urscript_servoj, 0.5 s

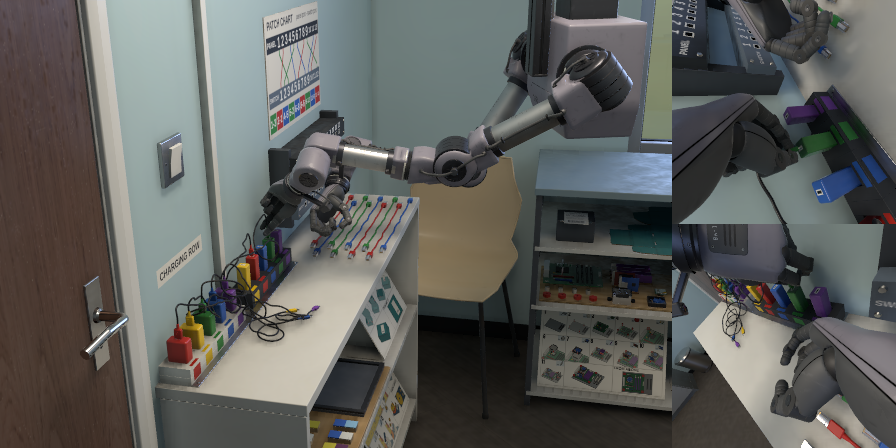R joints 28 -9 79 39 -84 25, 576 -12 90, -35 79 -50, 92 19 -35, 10, tips 16 29 109, 22 64 109, 5 43 74, -11 40 66, -27 38 59. L joints 51 -16 48 20 -63 -105, 745 22 118, 66 5 -75, 7 99 13, 6, tips 19 -39 124, 21 -53 121, 5 -66 125, -11 -33 67, -26 -32 61. Torso joints 457. Base. Camera 672 1863 785, -5 -94 -34, -100 6 -3
servoj([0.4930, -0.1646, 1.3753, 0.6756, -1.4721, 0.4412]) # right
rq_move(230) # right
set_thumb([0.016, 0.029, 0.109]) # right
set_index([0.022, 0.064, 0.109]) # right
set_middle([0.005, 0.043, 0.074]) # right
set_ring([-0.011, 0.040, 0.066]) # right
set_little([-0.027, 0.038, 0.059]) # right
servoj([0.8936, -0.2843, 0.8294, 0.3520, -1.0939, -1.8271]) # left
rq_move(240) # left
set_thumb([0.019, -0.039, 0.124]) # left
set_index([0.021, -0.053, 0.121]) # left
set_middle([0.005, -0.066, 0.125]) # left
set_ring([-0.011, -0.033, 0.067]) # left
set_little([-0.026, -0.032, 0.061]) # left
set_torso([0.457])
set_base([0.000, 0.000, 0.0000])

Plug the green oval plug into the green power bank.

servoj([0.4912, -0.1654, 1.3786, 0.6747, -1.4736, 0.4424]) # right
rq_move(229) # right
set_thumb([0.016, 0.029, 0.108]) # right
set_ring([-0.011, 0.040, 0.065]) # right
servoj([0.8874, -0.2828, 0.8307, 0.3528, -1.0921, -1.8303]) # left
rq_move(255) # left
set_thumb([0.024, -0.047, 0.122]) # left
set_index([0.019, -0.031, 0.109]) # left
set_middle([0.005, -0.045, 0.115]) # left
set_little([-0.026, -0.033, 0.060]) # left
